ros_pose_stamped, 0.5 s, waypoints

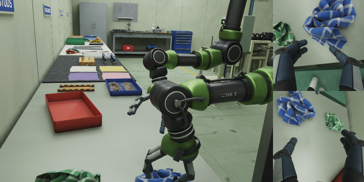R 500 -28 977, 47 53 -70, 83 0 56, 120, tips 0 -69 146, 12 68 146, -12 68 147. L 514 211 920, 21 -27 -94, -87 39 -31, 59, tips 0 38 145, 12 -38 147, -12 -38 147. Base. Camera 707 726 1316, -20 -94 -29, -98 20 4
right_pose: {position: {x: 0.4997, y: -0.0278, z: 0.9769}, orientation: {x: 0.592, y: 0.707, z: 0.387, w: 0.011}}
right_gripper: {position: 0.1202}
right_thumb: {thumb_x: 0.0000, thumb_y: -0.0690, thumb_z: 0.1456}
right_index: {index_x: 0.0115, index_y: 0.0680, index_z: 0.1465}
right_middle: {middle_x: -0.0115, middle_y: 0.0685, middle_z: 0.1469}
left_pose: {position: {x: 0.5136, y: 0.2114, z: 0.9196}, orientation: {x: -0.524, y: 0.834, z: -0.173, w: 0.017}}
left_gripper: {position: 0.0588}
left_thumb: {thumb_x: 0.0000, thumb_y: 0.0381, thumb_z: 0.1452}
left_index: {index_x: 0.0115, index_y: -0.0378, index_z: 0.1466}
left_middle: {middle_x: -0.0115, middle_y: -0.0378, middle_z: 0.1466}
base: {forward: 0.0000, left: 0.0000, turn_left: 0.000}

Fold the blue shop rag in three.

right_pose: {position: {x: 0.4996, y: -0.0277, z: 0.9769}, orientation: {x: 0.592, y: 0.707, z: 0.387, w: 0.011}}
right_gripper: {position: 0.1198}
right_thumb: {thumb_x: 0.0000, thumb_y: -0.0684, thumb_z: 0.1452}
right_index: {index_x: 0.0115, index_y: 0.0684, index_z: 0.1463}
right_middle: {middle_x: -0.0115, middle_y: 0.0684, middle_z: 0.1470}
left_pose: {position: {x: 0.5145, y: 0.2183, z: 0.9071}, orientation: {x: -0.492, y: 0.859, z: -0.140, w: 0.001}}
left_gripper: {position: 0.0594}
left_thumb: {thumb_x: 0.0000, thumb_y: 0.0388, thumb_z: 0.1457}
left_index: {index_x: 0.0115, index_y: -0.0376, index_z: 0.1471}
left_middle: {middle_x: -0.0115, middle_y: -0.0376, middle_z: 0.1470}
